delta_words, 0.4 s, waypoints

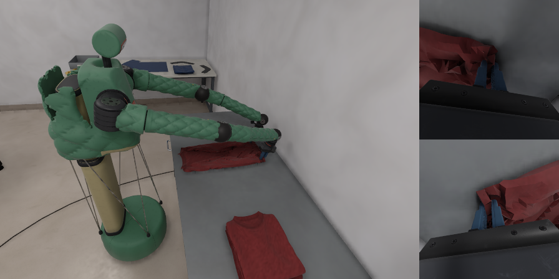R 443 998 1184, -23 97 -5, -95 -24 -21, 11. L 400 996 1384, -23 97 -5, 95 23 21, 10. Base. Camera 1814, 3 58 81, 100 -5 0

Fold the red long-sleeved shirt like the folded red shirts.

R left 3 down 1 near 2 tipaway 0 close 6 L left 4 down 1 near 1 tipaway 0 close 5 B500500500
